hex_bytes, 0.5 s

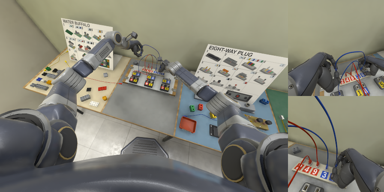R 129 604 594, -41 88 24, 37 -8 93, 1, tips 20 34 107, 20 54 108, 7 45 63, -10 43 56, -22 42 51. L -19 476 607, 48 87 -8, -24 4 -97, 0, tips 18 -35 106, 21 -55 108, 7 -45 62, -10 -43 56, -22 -42 51. Base. Camera 664, 0 87 49, 100 0 0

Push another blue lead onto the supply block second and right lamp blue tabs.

7E37FB82A8C372C6BAFFF800800800800800800800800800800800800800800800800800800800800800FF780F7FD803800800800800800800800800800800800800800800800
